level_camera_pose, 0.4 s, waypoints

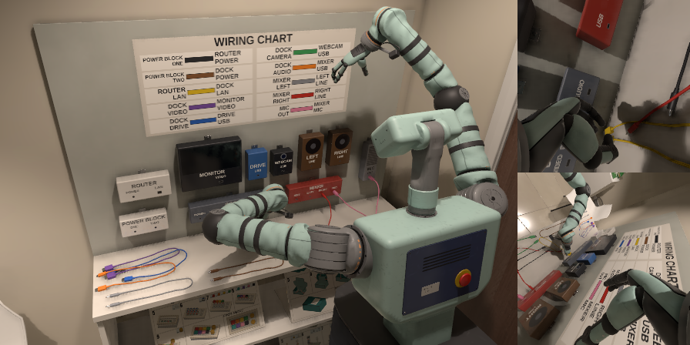R 298 316 1222, 12 85 52, -98 19 -8, 81, tips 13 -10 103, 18 89 104, 3 90 105. L 0 848 1156, -35 94 -3, 7 -1 -100, 8, tips 14 -25 90, 15 -54 92, 6 -36 62. Base. Camera 921, 0 48 88, 100 -1 0
R575579555512585552402519492081t500500500i500500500m500500500 L500712539465594497507499400008t500500500i500500500m500500500 B500500500

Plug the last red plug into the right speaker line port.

L500719541464593498507500400008
